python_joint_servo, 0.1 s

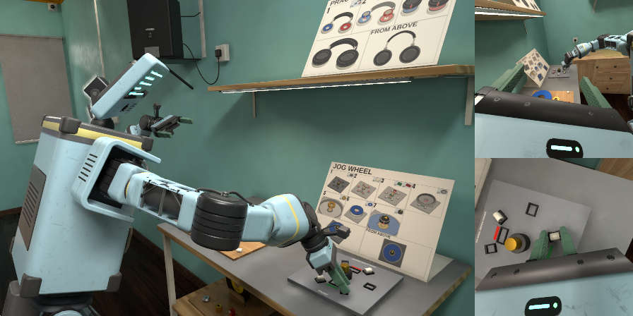R joints 78 83 -76 98 -131 67 85, 461 -620 37, 30 -46 -84, -84 -55 0, 25. L joints 75 52 -27 126 114 -46 142, 409 103 418, 19 -98 -7, -92 -15 -36, 110. Torso joints 458. Base. Camera -220 -1069 538, 60 78 -19, 78 -62 -5
right.servo_j([1.357, 1.445, -1.320, 1.718, -2.290, 1.163, 1.490])
right.gripper.move(0.025)
left.servo_j([1.317, 0.905, -0.466, 2.206, 1.998, -0.799, 2.482])
left.gripper.move(0.110)
torso.move(0.458)
base.move(0.000, 0.000, 0.000)

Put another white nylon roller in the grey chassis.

right.servo_j([1.358, 1.445, -1.318, 1.720, -2.288, 1.166, 1.489])
right.gripper.move(0.032)
